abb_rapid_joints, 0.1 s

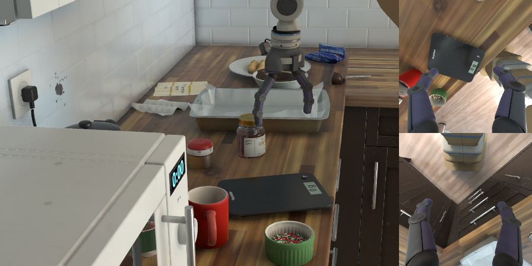R joints 121 -14 -89 90 -84 29 105, 282 25 135, 0 0 -100, 0 100 0, 126, tips 0 -74 146, 0 74 147. L joints -9 140 5 108 -60 41 -144, 326 470 178, 4 0 -100, -3 -100 0, 110, tips 0 64 146, 0 -63 147. Torso joints 502. Camera -722 1305 639, 80 -48 -35, -52 -85 -4
T_ROB_R: MoveAbsJ [120.9,-13.5,-88.6,89.6,-83.9,28.9,105.1], vmax, fine, tool0;
T_ROB_R: g_MoveTo 126.1;
T_ROB_R: Set_thumb [0.0,-74.4,146.1];
T_ROB_R: Set_index [0.0,73.6,146.7];
T_ROB_L: MoveAbsJ [-9.2,139.6,5.3,107.6,-59.7,41.4,-143.9], vmax, fine, tool0;
T_ROB_L: g_MoveTo 110.2;
T_ROB_L: Set_thumb [0.0,63.7,146.3];
T_ROB_L: Set_index [0.0,-63.0,146.9];
Set_torso [502.3];

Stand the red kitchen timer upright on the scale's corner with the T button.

T_ROB_R: MoveAbsJ [120.9,-13.5,-88.6,89.7,-83.9,28.8,105.1], vmax, fine, tool0;
T_ROB_L: MoveAbsJ [-15.6,136.0,6.7,99.4,-55.9,37.1,-150.1], vmax, fine, tool0;
T_ROB_L: g_MoveTo 95.0;
T_ROB_L: Set_thumb [0.0,56.7,146.3];
T_ROB_L: Set_index [0.0,-52.0,146.9];
